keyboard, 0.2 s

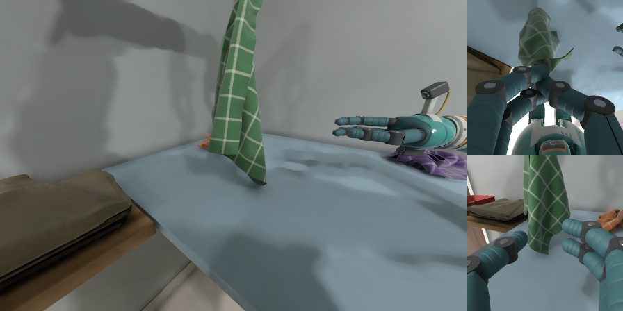R 225 68 301, -98 1 18, 18 1 98, 35, tips 0 -27 145, 12 25 147, -12 25 147. L 19 -162 326, 1 100 0, 98 -1 -20, 0, tips 0 -1 141, 12 -4 146, -12 4 142. Base. Head 10 22. Camera 173, 0 38 93, 100 0 0

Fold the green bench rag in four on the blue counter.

L> r2 s1 e8
